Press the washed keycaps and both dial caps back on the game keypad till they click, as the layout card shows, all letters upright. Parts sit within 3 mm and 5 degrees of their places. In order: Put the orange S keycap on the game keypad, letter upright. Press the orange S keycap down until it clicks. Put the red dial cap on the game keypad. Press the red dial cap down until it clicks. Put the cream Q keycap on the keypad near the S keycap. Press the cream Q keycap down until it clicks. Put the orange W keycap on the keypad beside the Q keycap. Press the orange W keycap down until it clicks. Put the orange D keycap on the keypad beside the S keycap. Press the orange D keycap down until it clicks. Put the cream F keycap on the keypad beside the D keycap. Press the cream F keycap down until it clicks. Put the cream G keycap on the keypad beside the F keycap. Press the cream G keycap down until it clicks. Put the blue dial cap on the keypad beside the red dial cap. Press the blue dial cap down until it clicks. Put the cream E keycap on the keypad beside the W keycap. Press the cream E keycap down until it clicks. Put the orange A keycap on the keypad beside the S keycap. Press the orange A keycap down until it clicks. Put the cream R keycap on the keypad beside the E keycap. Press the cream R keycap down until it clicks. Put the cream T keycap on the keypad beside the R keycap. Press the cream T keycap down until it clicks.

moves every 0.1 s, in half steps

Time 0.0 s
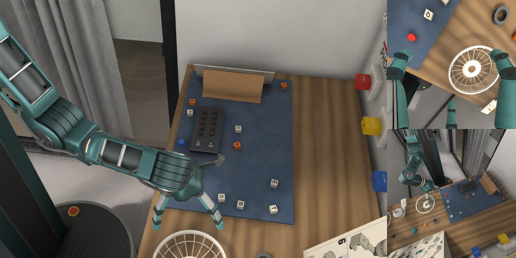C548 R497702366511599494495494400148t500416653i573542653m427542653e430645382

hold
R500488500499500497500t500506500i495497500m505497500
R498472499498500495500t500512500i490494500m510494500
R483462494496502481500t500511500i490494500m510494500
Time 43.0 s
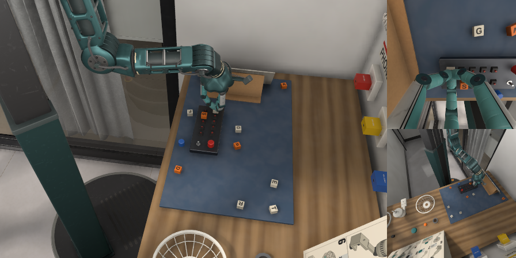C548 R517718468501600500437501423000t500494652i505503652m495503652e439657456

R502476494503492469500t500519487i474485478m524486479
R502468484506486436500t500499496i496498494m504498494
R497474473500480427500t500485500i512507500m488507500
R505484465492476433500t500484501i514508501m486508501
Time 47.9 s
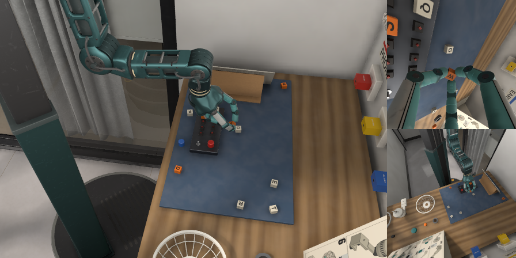C548 R526713446563577493575437479018t500483652i515508652m485509652e437657456

R478496534443418504500
R478496534441418503500
R478496534443418508500
R480496535446418518500
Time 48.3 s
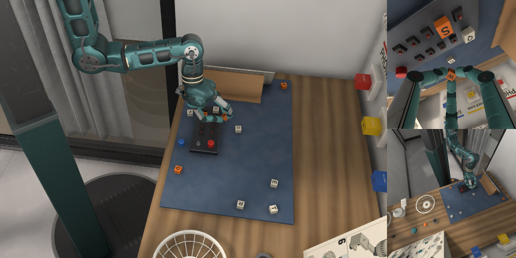C548 R521712454562578499568447551018t500483652i515508652m485509652e431657456

R483498532452420531500
R487502529460422547500
R492506527468430561500
R494512521479440567500
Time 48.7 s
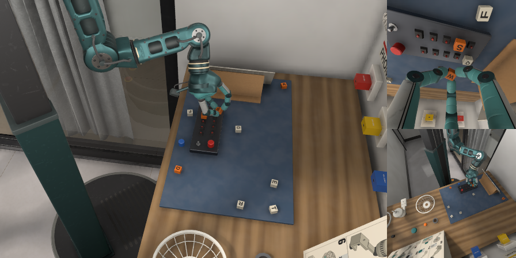C548 R517713461533594502535486593018t500483652i515508652m485509652e440656459

R496516516487454561500
R498520510492474542500
R498520506498488523500
hold
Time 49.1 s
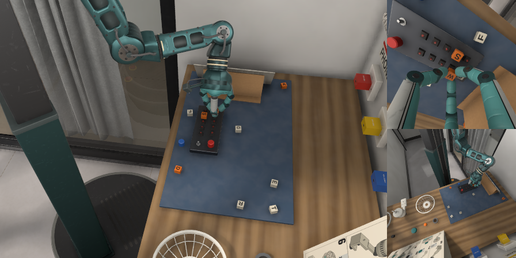C548 R516717463500600500515500599018t500483652i515508652m485509652e454654463

hold
R500500500
hold
R502502501
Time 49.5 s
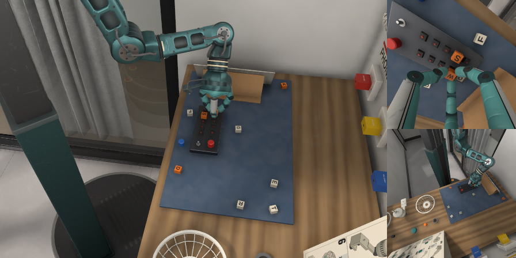C548 R515717463500600500515500599018t500483652i515508652m485509652e455654463

R500508500
R500512500500502500500
R500512500
R500510500
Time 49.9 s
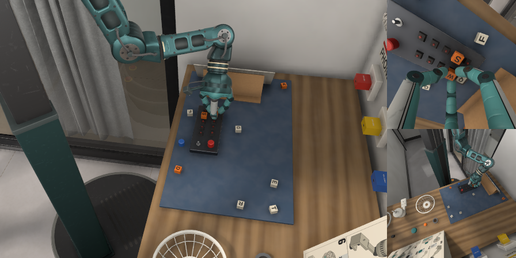C548 R516719463500600500515500599018t500483652i515508652m485509652e455653463

R500508500
R500504500
R500502500
hold
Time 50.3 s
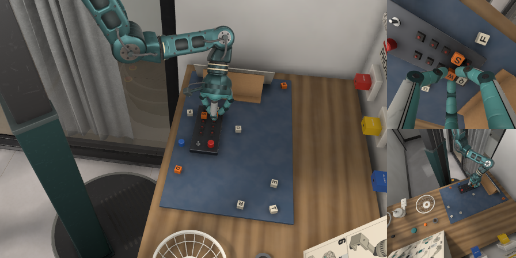C548 R516720463500600500516500599018t500484652i515508652m485509652e455653463

hold
Rt500503499i495498498m506498498
Rt500501500i499500500m501500500
Rt500499500i501500500m499500500
Rt500498500i501501500m499501500
Rt500498500i502501500m498501500
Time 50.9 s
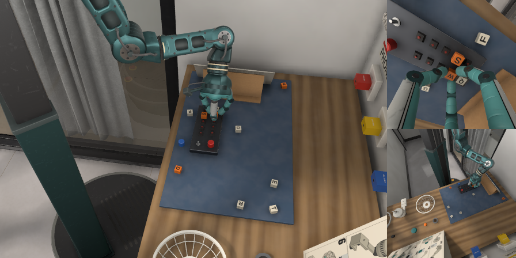C548 R516720463500600500515500599021t500482652i516509652m483510653e455653463

Rt500497500i502501500m498501500
Rt500496500i502501500m498501500
hold
Rt500496500
hold
R501498498
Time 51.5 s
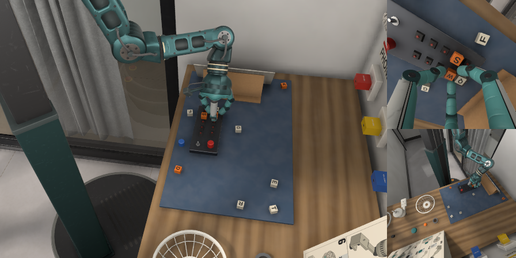C548 R516721463500600500515500599026t500479651i518511653m481511653e455653463

R501494498t500498501
R501488498
R500484500t500500501i501500500
R500484500
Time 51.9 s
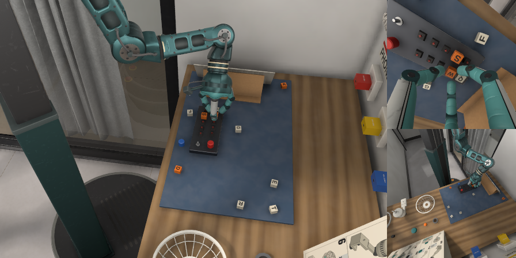C548 R516718463500600500516500599028t500477652i518511653m481511653e455653463

R500490500m499500500
hold
hold
Rt500502500i498499500m502499500
Rt500505500i496497500m505497500
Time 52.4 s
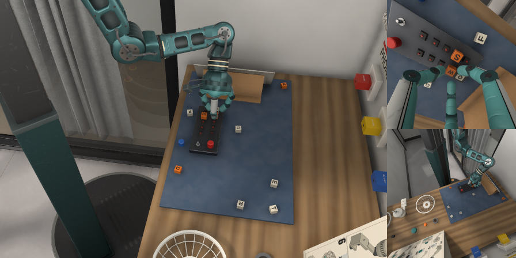C548 R516717463500600500515500599028t500478652i519511653m481511653e455654463

hold
Rt500505500i495497500m505497500
Rt500505500i495497500m505497500
Rt500505500i495497500m505497500
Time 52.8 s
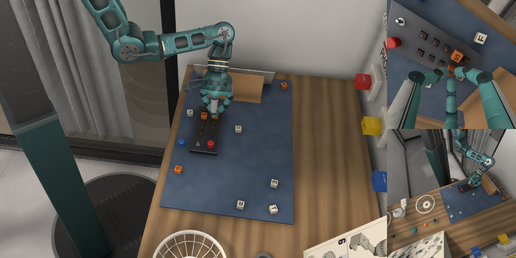C548 R516717463500600500515500599013t500485652i513507653m487507653e455653463

Rt500505500i495497500m505497500
Rt500505500i495497500m505497500
Rt500505500i495497500m505497500
Rt500505500i495497500m505497500
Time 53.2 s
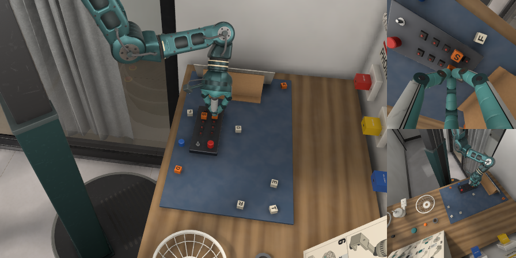C548 R516717463500600500515500599001t500491653i508504653m492504653e455653463

Rt500505500
R501502498t500504498i494496496m507496496
R500506496t500505498i492496496m508496496
R497512497t500505497
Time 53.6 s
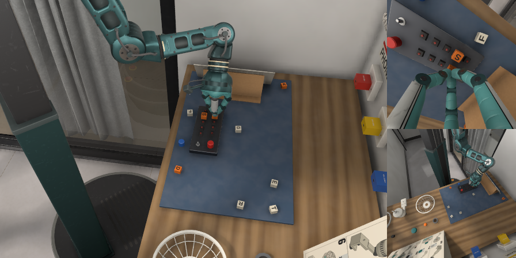C548 R516717462500600500515500599000t500492653i507504653m494504653e455653463

R494518498
R493524497
R493528497t500513493i483490489m517490489
Rt500524485i470483476m530483476
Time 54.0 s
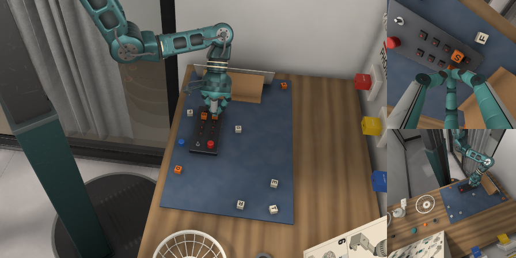C548 R516718463502600500516499599000t500493652i506503653m494503653e455653463

R493528497t500531478i463479464m537478464
hold
Rt500529479i464479465
hold
R495512496
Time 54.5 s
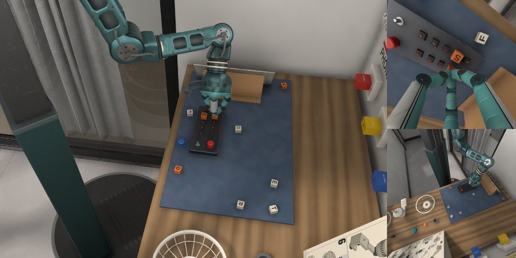C548 R516718463502600500516499599000t500494652i505503652m495503652e455654463

R500496496499500502500i464479466m536479466
R500482478499500474500t500522484i471483474m529483474
R499472457498502437500t500503495i491495491m509495491
R485474421493504424500t500487500i510506499m490506499
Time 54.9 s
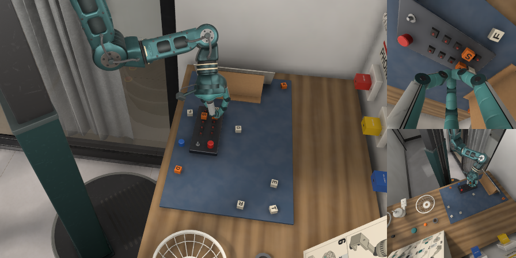C548 R517714456529596499516497599000t500492651i506503651m494503652e442656459

R477482393485508432500t500484501i514508500m486508500
R462490381480510458500
R449498382478510485500
R433502391484512513500
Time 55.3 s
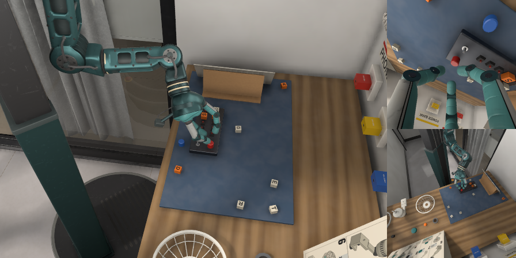C548 R507712431549585484522505597027t500478653i519511652m481511652e418656456

R417504399495516535500
R415510416511516554500
R423520432527514568500
R452526458531510559500
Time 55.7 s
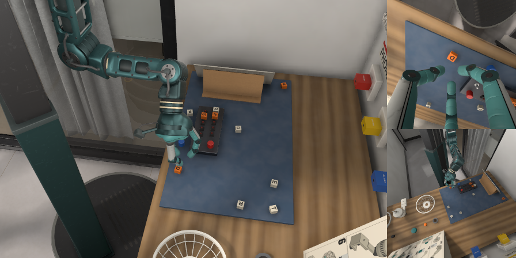C548 R491715416517598489529505596029t500477653i519511652m481511652e424656459

R479528481522504536500
R494522493511502517500
hold
hold
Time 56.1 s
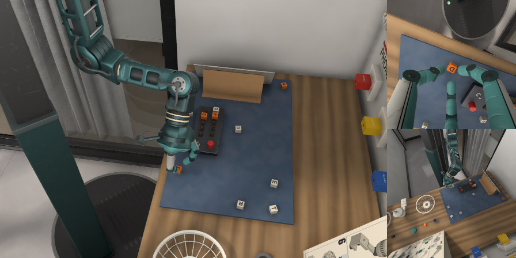C548 R488719413500600500531500595029t500477653i519511652m481511652e432657456

hold
R501514503
R502526501
R502528501
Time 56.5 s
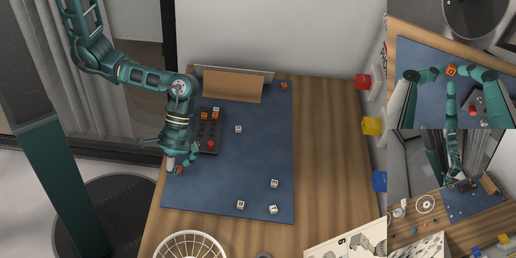C548 R488722414500600500531500595029t500477653i519511652m481511652e432657456

R502524501500502500500
R499516502
R500510500t500503500i498499500m502499500
Rt500505500i496498500m504498500
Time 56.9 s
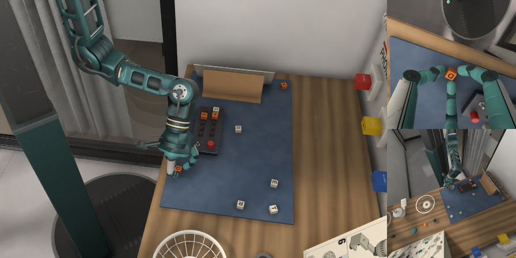C548 R488726414500600500532500595027t500479653i519511652m481511652e433657456

Rt500505500
R500500500t500505500i496498500m504498500
Rt500505500i496498500m504498500
Rt500501499i499499499m501499499
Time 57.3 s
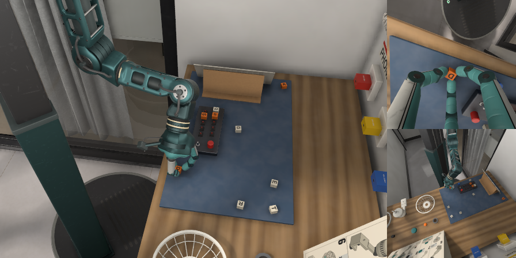C548 R488726414500600500532500595019t500483653i516509653m484509653e433657456

Rt500504498i495497497m505497497
Rt500506496i492495495m509495495
R500500500
hold
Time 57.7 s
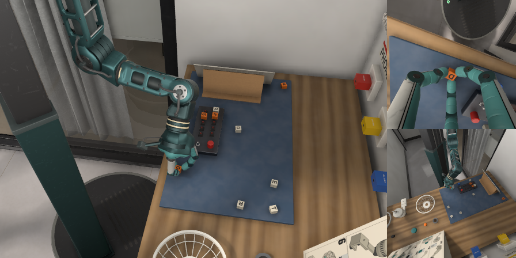C548 R488726414500600500532500595017t500484652i515509652m485509652e433657456

Rt500505498
hold
hold
R500484500499500497500
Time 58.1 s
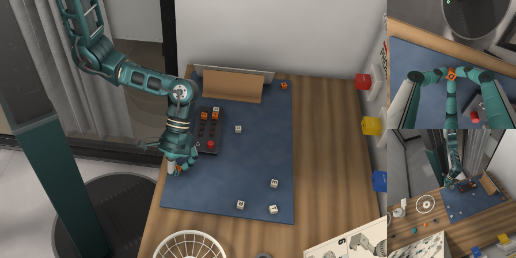C548 R488725414500600500532500595017t500484652i515509652m485509652e433657456

R503466503495498492500
R518456515478496468500
R537454531465494446500
R555462553469490437500
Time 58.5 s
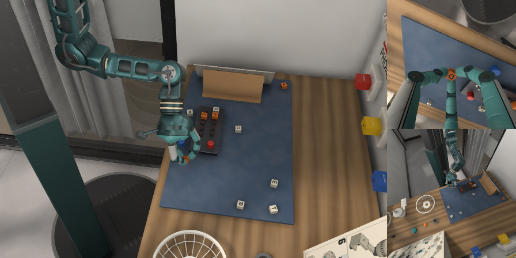C548 R494716418527595483530509595017t500484652i515509652m485509652e422656459

R565474570482488442500
R565486587498486461500
R556494599512486485500
R536498606521488512500
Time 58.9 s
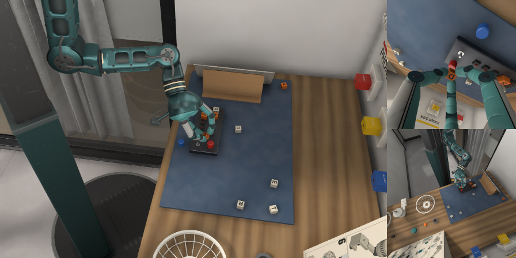C548 R507713437549586486522503597017t500484652i515509652m485509652e417655455

R516500609522488536500
R501506592518490558500
R494514571513492572500
R495516541507494559500
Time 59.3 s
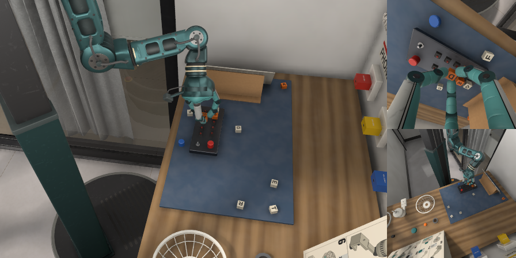C548 R507715454516599498517500599017t500484652i515509652m485509652e436657457

R498518516503496536500
R499512504502500516500
R497502501502500505500
hold
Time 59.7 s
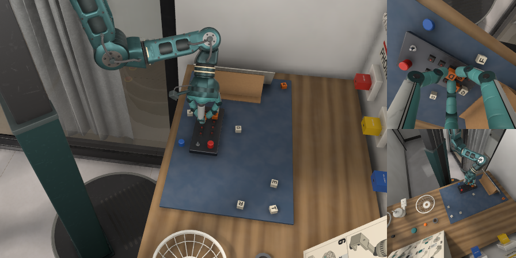C548 R506717456500600500515500599017t500484652i515509652m485509652e444656459

hold
R503506499i492497497m509496496
R503514499
R500514500i492497497m509496496
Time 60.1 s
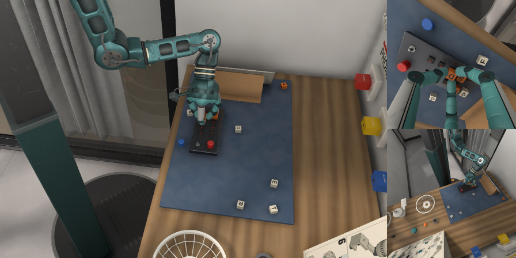C548 R506719456500600500515500599017t500484652i515509652m485509652e444656459

R500512500t500504498i492497496m509496496
R500508500i492497496m509497496
R500506500i492497496m509497496
Ri492497497m509497496
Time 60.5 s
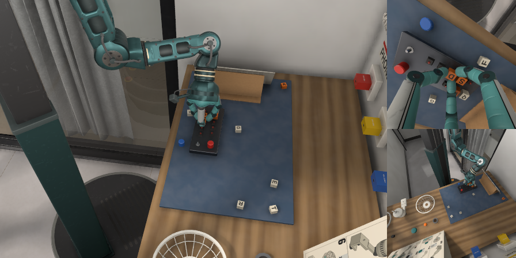C548 R506720456500600500515500599017t500484652i515509652m485509652e445656459

Ri492497497m509497496
Ri492497497m509497496
Ri492497496m509497496
Rt500503499i494498497m507498497
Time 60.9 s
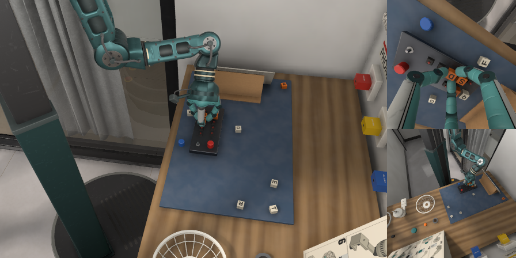C548 R506720456500600500515500599017t500484652i515509652m485509652e445656459

R500500500t500501499i498499499m502499499
Rt500499500i501500500m499500500
Rt500499500i501501500m499501500
Rt500498500i502501500m499501500
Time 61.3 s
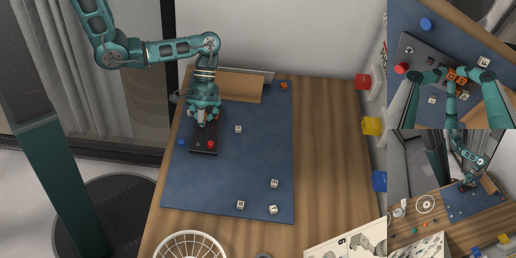C548 R506720456500600500515500599021t500483652i517510652m483510652e445656459

Rt500497500i502501500m498501500
Ri502501500m498501500
hold
R500498500t500498500
R500494500t500498500
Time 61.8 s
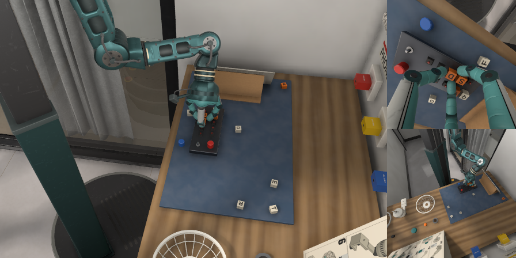C548 R506720456500600500515500599025t500481651i519511652m482510652e445656459

R500490500t500498500
R500486500
R500482500t500498501m499501500
Ri501500501
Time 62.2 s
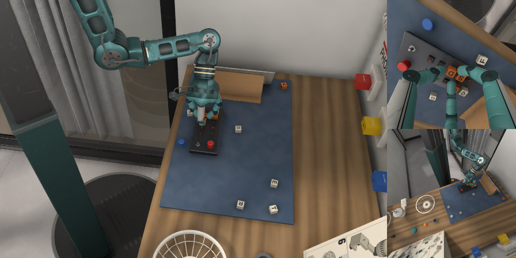C548 R506717456500600500515500599027t500479652i519511652m481511652e444656459

R501496498
hold
hold
Rt500503500i497498499m502499500
Rt500505500i495497499m504498500
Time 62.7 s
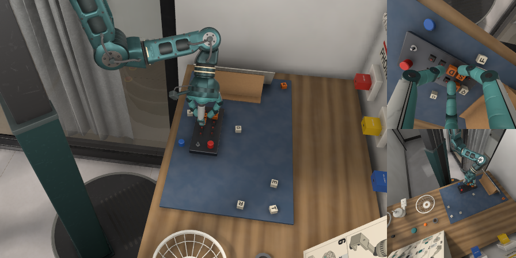C548 R506717456500600500515500599028t500478652i519511653m481511652e444656459

Ri495497500
Rt500505500i496498500m504498500
Rt500505500i496498500m504498500
Rt500505500i496497500m504498500
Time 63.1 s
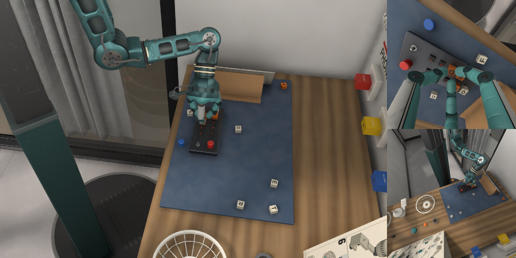C548 R506717456500600500515500599016t500484652i514508652m485509652e444656459

Rt500505500i496498500m504498500
Rt500505500i496498500m504498500
Rt500505500i496497500m504498500
Rt500505500i496497500m504498500
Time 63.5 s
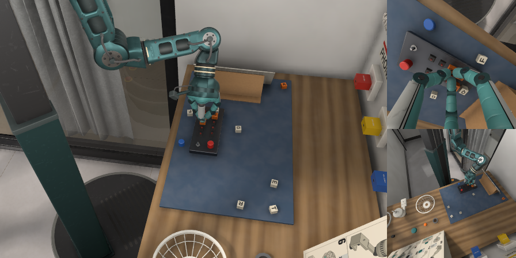C548 R506717456500600500515500599005t500491652i509505653m489506652e444656459

Rt500505500i495497500m504498500
Ri495497500m504498500
Rm505497500
R500502500t500504498i495497497m504498498
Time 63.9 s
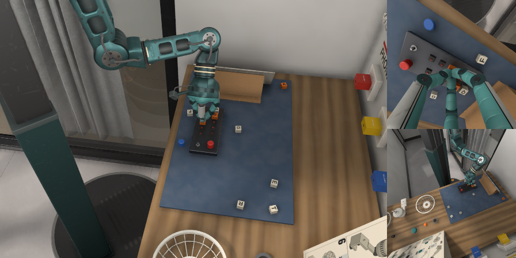C548 R506717456500600500515500599000t500493654i507504654m492505653e444656459

R500508500t500506497i493496496m506497497
R498514499
R496518500t500511494i487492492m512493493
R494524500t500522487i474485480m525486481
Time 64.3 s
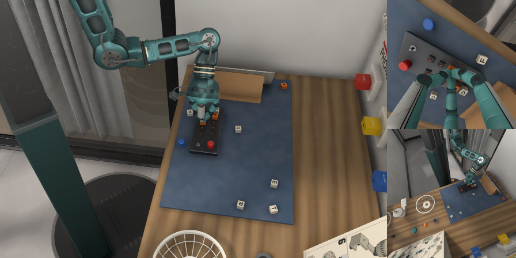C548 R506717456501600500515500599000t500493653i506504653m493504653e444656459

R494528500t500531478i464479466m535480467
R494526500t500531477i463479464m535480466
R494526500i464479465
Rt500530478
hold
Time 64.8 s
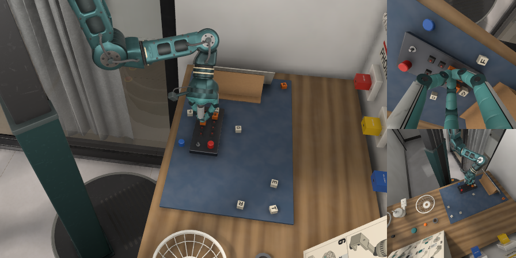C548 R506718456501600500515500599000t500495652i505503652m494503652e444656459

R496522500i464479466
R497508501501500503500
R499492502501498496500m533481468
R489482511498484465500t500520486i474485478m525486479
R475476525496466438500t500500496i495497493m505497494
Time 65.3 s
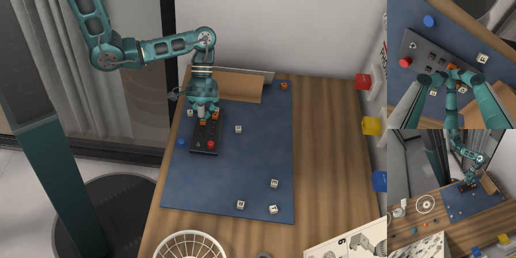C548 R506716457511599499510499599000t500494652i505503652m494503652e437657458

R455480545494436448500t500486500i511506500m489506500
R450490558487414478500t500485501i513507501m488507501
R465506553484420520500t500488502
R483518538482442551500i506504501
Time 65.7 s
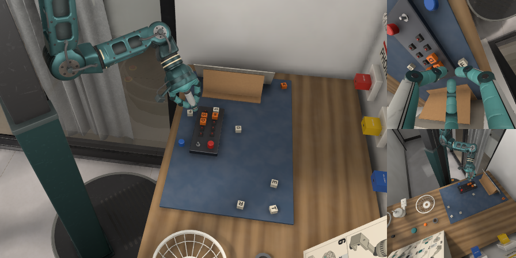C548 R497714467526596504459507591021t500480653i516509653m484509652e418655449

R498526523488468549500
R500528511494488532500
R497516503
R496502500499500504500
